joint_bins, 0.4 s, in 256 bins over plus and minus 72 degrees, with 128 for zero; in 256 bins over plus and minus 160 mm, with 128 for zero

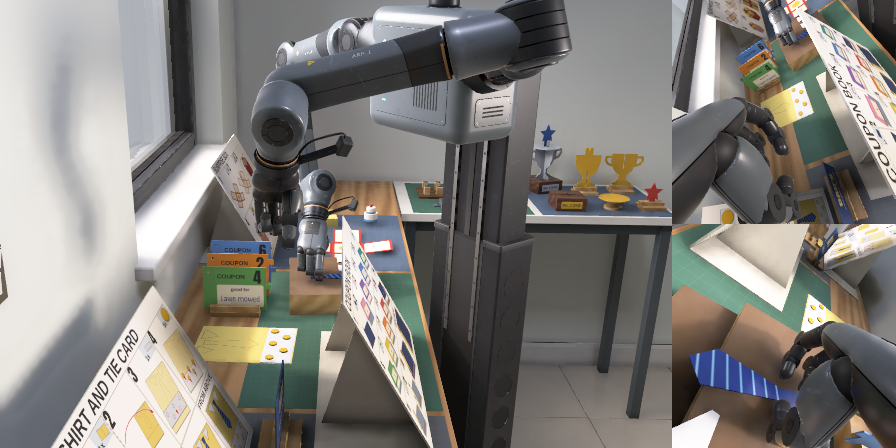R joints -1 82 -79 111 -82 -15 122, 192 -228 51, -1 -1 -100, 69 72 -1, 11, tips 17 27 108, 26 66 109, 6 44 75, -13 40 67. L joints 85 69 -90 99 124 -67 -76, 541 205 333, 7 19 -98, 37 91 21, 10, tips 17 -28 107, 26 -65 109, 6 -44 74, -13 -40 67. Torso joints 830. Base. Camera 1070 1074 717, -55 -77 -32, -82 58 1

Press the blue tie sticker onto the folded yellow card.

128 127 128 127 127 128 129 27 128 129 128 128 127 128 128 128 128 128 128 128 128 128 128 128 128 128 128 28 128 128 128 128 128 128 128 128 128 128 128 128 128 128 128 128
